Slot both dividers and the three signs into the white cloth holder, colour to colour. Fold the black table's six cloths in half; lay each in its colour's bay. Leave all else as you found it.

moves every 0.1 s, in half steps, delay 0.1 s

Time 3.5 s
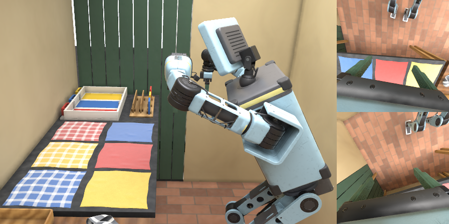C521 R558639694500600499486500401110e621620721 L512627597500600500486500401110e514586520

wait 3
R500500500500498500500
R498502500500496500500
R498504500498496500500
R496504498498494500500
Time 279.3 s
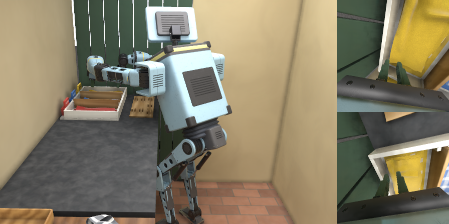C521 R413671820479597516497516401024e501619811 L366669819483592534499535406024e402622728

R512468467496502498513 L512468467492502495513
R519472453494502498500 L515472455490502495500
R524476444492502495512e505486508 L518476447488502495512
R524478442490502495500e506488506 L520480445486502495500
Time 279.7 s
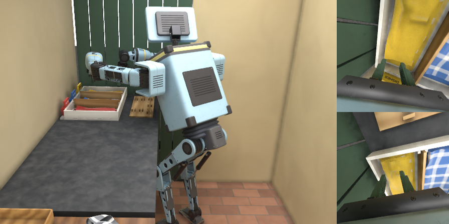C521 R416664811481597513497512401044e502616813 L369662811486595529499529404044e398618722

R524480442490502495512e504490504 L520480445486502493512
R524482442492502495500e502492502 L520480445488502493500
R522480439492502497512e498492500 L520480443488504493512
R524480440492502497500 L518480443488504495500
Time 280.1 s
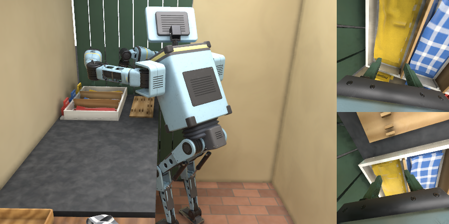C521 R421659798484598507495506400068e503614814 L373658799491597520498520402068e394616714

R524478442492502495512 L520478445488502495512
R524480442490502495500 L520480445486502493500
R522480441490502495512 L520480445486502493512
R522480441492502495500 L518480445488502493500
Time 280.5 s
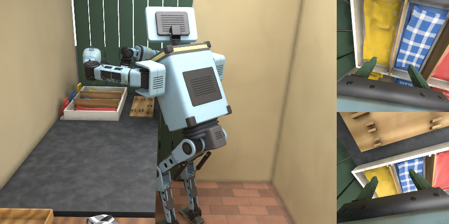C521 R426654785487599501494500400092e503613814 L377653786495599511497511401092e392613706

R522480445492502495509 L518480449488502495509
R519482451492502497500e496490494 L517480453490502495500e494484474
R517486461494500498503 L515486463492502495503
R512490473 L510490475494502498500
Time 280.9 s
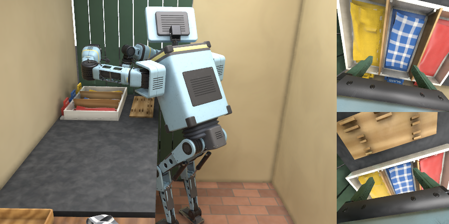C521 R430650774489599496492495400110e501612812 L381649776498600504496504400110e390611699

R507496484498500498500 L505496486494502498500
hold
R500500500 L500500500
hold
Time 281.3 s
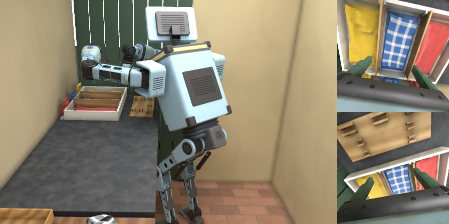C521 R432649771490599495492494400110e501611811 L382648773500600501495501400110e390610697

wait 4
L500502498
hold
hold
hold
B497501501
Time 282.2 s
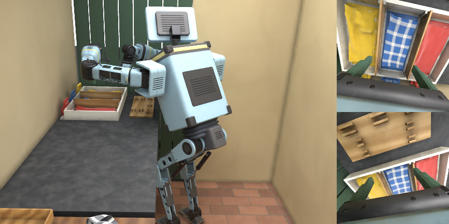C521 R432649771490599495492494400110e501611811 L382648773500600501495501400110e390610697

B491501503
L500498498 B481502505
B470503507
B460504510
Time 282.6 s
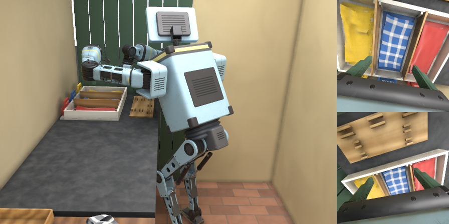C521 R434649766490599494493493400110e502611808 L384648767500600501496501400110e392610692

B452504512
B446505514
B441506515
B437506516
